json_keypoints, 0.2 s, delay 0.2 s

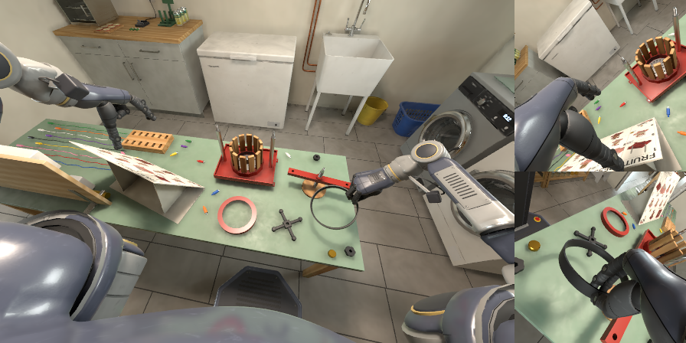R 435 -295 913, 0 0 -100, -23 97 0, 0, tips 15 40 123, 25 53 125, 6 54 125, -10 44 56, -22 42 51. L 402 380 1172, 0 0 -100, -98 18 0, 96, tips 15 12 123, 23 -106 124, 6 -106 125, -10 -40 66, -21 -39 60. Base. Camera 105 11 1470, 58 9 -81, 15 -99 0
{"right": {"points": [435.3, -295.0, 1033.0, 437.4, -304.5, 913.0, 432.7, -285.0, 913.0], "thumb": [15.1, 40.2, 123.5], "index": [25.1, 53.1, 125.4], "middle": [6.1, 54.4, 125.3], "ring": [-9.8, 43.5, 55.5], "little": [-22.0, 41.5, 50.7]}, "left": {"points": [402.2, 380.4, 1292.1, 344.8, 390.4, 1172.2, 459.0, 370.0, 1172.0], "thumb": [15.1, 12.3, 123.0], "index": [23.2, -105.6, 124.3], "middle": [6.2, -106.2, 125.3], "ring": [-9.8, -40.3, 65.9], "little": [-21.4, -39.3, 59.7]}, "base": [0.0, 0.0, 0.000]}

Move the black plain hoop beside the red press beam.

{"right": {"points": [416.0, -319.5, 977.6, 418.1, -328.9, 857.5, 413.3, -309.5, 857.6], "thumb": [18.3, 70.6, 108.3], "index": [18.1, 32.8, 114.8], "middle": [4.3, 30.8, 108.6], "ring": [-9.9, 43.7, 55.3], "little": [-21.6, 41.5, 50.7]}, "left": {"points": [402.0, 380.5, 1292.1, 344.7, 390.5, 1172.2, 458.9, 370.2, 1172.0], "thumb": [15.0, 12.0, 123.1], "index": [23.1, -105.7, 124.2], "little": [-21.2, -39.4, 59.6]}}
